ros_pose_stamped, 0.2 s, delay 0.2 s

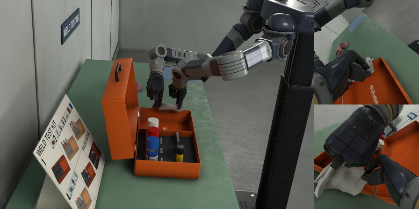R 525 81 111, 0 0 -100, 0 100 0, 0, tips 15 38 125, 22 51 125, 6 50 126, -10 43 56, -22 42 51. L 425 78 111, 0 0 -100, 0 100 0, 0, tips 13 -35 125, 19 -50 125, 7 -49 126, -10 -42 56, -22 -42 51. Base. Camera 573 1751 837, -2 -92 -40, -100 0 7
right_pose: {position: {x: 0.5248, y: 0.0812, z: 0.1111}, orientation: {x: 0.001, y: -1.000, z: 0.000, w: 0.000}}
right_gripper: {position: 0.0000}
right_thumb: {thumb_x: 0.0151, thumb_y: 0.0375, thumb_z: 0.1246}
right_index: {index_x: 0.0217, index_y: 0.0507, index_z: 0.1252}
right_middle: {middle_x: 0.0060, middle_y: 0.0495, middle_z: 0.1257}
right_ring: {ring_x: -0.0101, ring_y: 0.0432, ring_z: 0.0557}
right_little: {little_x: -0.0219, little_y: 0.0418, little_z: 0.0507}
left_pose: {position: {x: 0.4252, y: 0.0782, z: 0.1109}, orientation: {x: -0.002, y: 1.000, z: 0.000, w: 0.000}}
left_gripper: {position: 0.0000}
left_thumb: {thumb_x: 0.0133, thumb_y: -0.0347, thumb_z: 0.1251}
left_index: {index_x: 0.0189, index_y: -0.0498, index_z: 0.1253}
left_middle: {middle_x: 0.0068, middle_y: -0.0493, middle_z: 0.1260}
left_ring: {ring_x: -0.0098, ring_y: -0.0425, ring_z: 0.0557}
left_little: {little_x: -0.0219, little_y: -0.0418, little_z: 0.0507}
base: {forward: 0.0000, left: 0.0000, turn_left: 0.000}

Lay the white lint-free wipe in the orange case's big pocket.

right_pose: {position: {x: 0.5246, y: 0.1033, z: 0.0812}, orientation: {x: 0.001, y: -1.000, z: -0.001, w: -0.001}}
right_gripper: {position: 0.0005}
right_thumb: {thumb_x: 0.0184, thumb_y: 0.0651, thumb_z: 0.1129}
right_index: {index_x: 0.0202, index_y: 0.0396, index_z: 0.1204}
right_middle: {middle_x: 0.0047, middle_y: 0.0361, middle_z: 0.1183}
right_ring: {ring_x: -0.0103, ring_y: 0.0435, ring_z: 0.0556}
right_little: {little_x: -0.0215, little_y: 0.0418, little_z: 0.0507}
left_pose: {position: {x: 0.4247, y: 0.1005, z: 0.0806}, orientation: {x: -0.003, y: 1.000, z: 0.001, w: 0.000}}
left_thumb: {thumb_x: 0.0177, thumb_y: -0.0650, thumb_z: 0.1123}
left_index: {index_x: 0.0194, index_y: -0.0360, index_z: 0.1193}
left_middle: {middle_x: 0.0048, middle_y: -0.0353, middle_z: 0.1181}
left_ring: {ring_x: -0.0100, ring_y: -0.0420, ring_z: 0.0562}
left_little: {little_x: -0.0212, little_y: -0.0410, little_z: 0.0514}
base: {forward: 0.0000, left: 0.0001, turn_left: 0.000}
